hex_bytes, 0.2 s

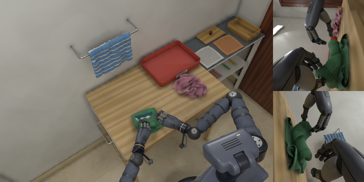R 55 1209 658, -41 48 78, -83 -56 -9, 27, tips 15 26 124, 21 68 125, 4 68 125, -12 69 122, -28 70 109. L -64 1208 597, -27 48 83, -69 51 -52, 28, tips 15 -26 124, 21 -68 125, 4 -68 125, -12 -69 122, -28 -71 109. Base. Camera 2099, -7 81 58, 100 8 0

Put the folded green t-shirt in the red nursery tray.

7F97C47AF8388407F9A727FF7EF7FF80381F7FD8008207FD80081680080081C80080883A7A67CF840805A487FB81C7FF8007DF7FF8017DE8008007DE8007FF7E7800800800800
